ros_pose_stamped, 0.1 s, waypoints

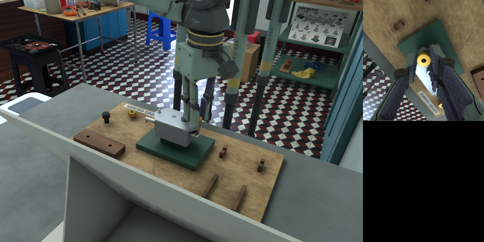R 563 347 120, 0 -1 -100, 97 -25 0, 19. Camera 967 666 437, -62 -56 -55, -69 72 5
pose: {position: {x: 0.5627, y: 0.3470, z: 0.1196}, orientation: {x: 0.789, y: 0.614, z: -0.002, w: 0.002}}
gripper: {position: 0.0194}

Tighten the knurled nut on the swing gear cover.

pose: {position: {x: 0.5630, y: 0.3459, z: 0.1208}, orientation: {x: 0.788, y: 0.616, z: -0.002, w: 0.000}}
gripper: {position: 0.0000}
